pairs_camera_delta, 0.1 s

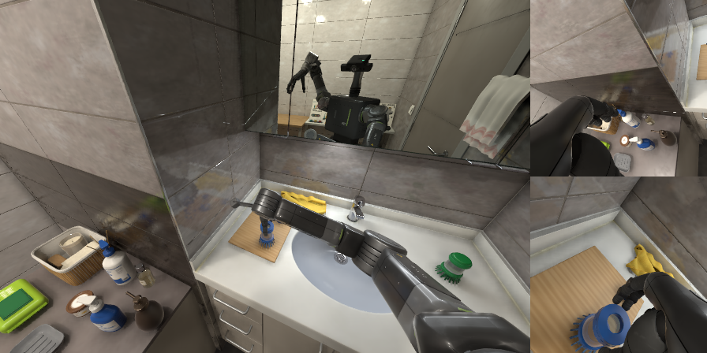R 8 188 681, 0 86 52, 17 -51 84, 57, tips 15 10 124, 24 82 125, 5 82 125, -10 43 56, -22 41 51. L -322 64 155, 0 85 52, 32 49 -81, 96, tips 15 12 123, 21 -106 124, 4 -106 125, -13 -107 122, -28 -104 102. Base. Head -18 31. Camera 615, 0 -85 -52

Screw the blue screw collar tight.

R: position x=+0 y=+0 z=+1 rotation rx=-0.4 ry=-19.6 rz=-12.0 grip=+7 thumb thumb_x=+0 thumb_y=-3 thumb_z=+0 index index_x=+0 index_y=+4 index_z=+0 middle middle_x=+1 middle_y=+4 middle_z=+0 ring ring_x=+0 ring_y=-2 ring_z=+4 little little_x=+0 little_y=-1 little_z=+4 | L: position x=+0 y=+0 z=+0 | base forward=+0 left=+0 turn_left=+0.0 | head pan=+0.1 tilt=+0.0
